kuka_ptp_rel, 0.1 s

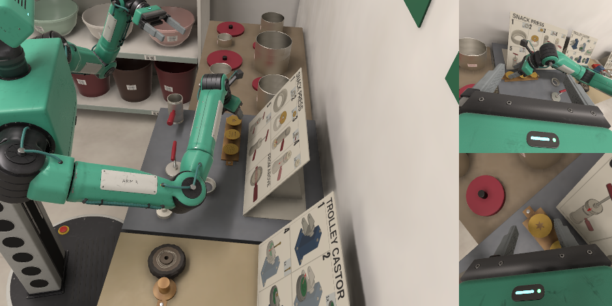R joints 65 0 -65 81 -133 79 26, 651 176 68, 37 37 -85, 69 -72 -1, 67. L joints 20 48 24 138 -91 78 16, 461 296 322, 68 -66 -30, -62 -75 24, 110. Torso joints 584. Camera 404 -907 979, 16 69 -71, 98 -18 4

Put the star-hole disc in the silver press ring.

; hold
